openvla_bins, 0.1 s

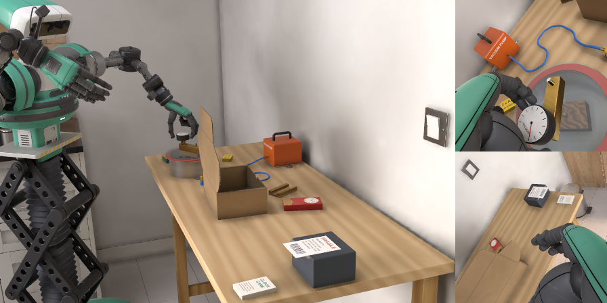R -342 -190 1380, 59 21 78, 61 52 -60, 96, tips 15 -12 123, 21 106 124, 4 106 125, -13 107 122, -28 104 102. L -173 -64 2030, 3 96 29, -99 0 12, 59, tips 15 -9 125, 23 -84 125, 6 -84 126, -10 -40 66, -21 -39 60. Base. Camera 659, -4 -96 -29

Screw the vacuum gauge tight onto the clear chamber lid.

128 128 128 128 128 128 255 128 128 128 128 128 128 128 128 128 128 128 128 128 128 128 128 128 128 126 86 117 158 128 128 128 128 128 128 128 128 128 128 128 128 128 128 128 128 128 128
